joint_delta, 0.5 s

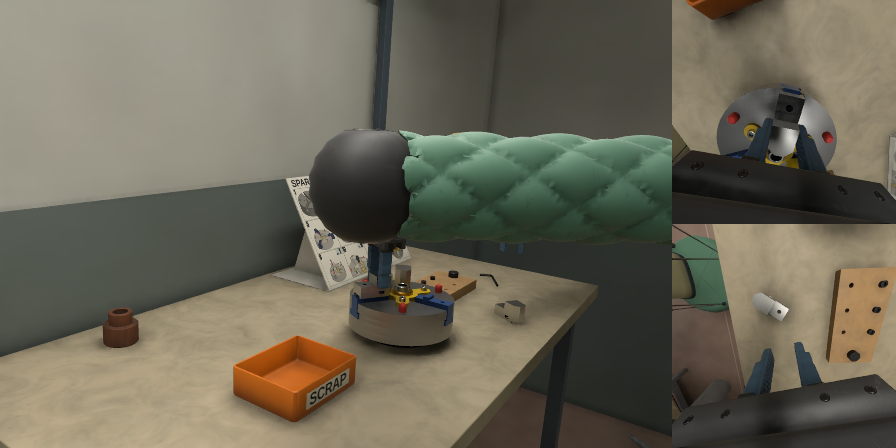R joints 71 54 -70 129 -97 100 151, 599 -200 152, 0 0 -100, 98 20 0, 30. L joints 89 43 -94 108 87 -85 126, 745 144 122, 0 0 -100, 87 -50 0, 32. Torso joints 688. Base. Camera 208 1048 451, 57 -80 -21, -81 -59 5

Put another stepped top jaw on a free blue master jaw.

L495500500499498503499468 B500500500
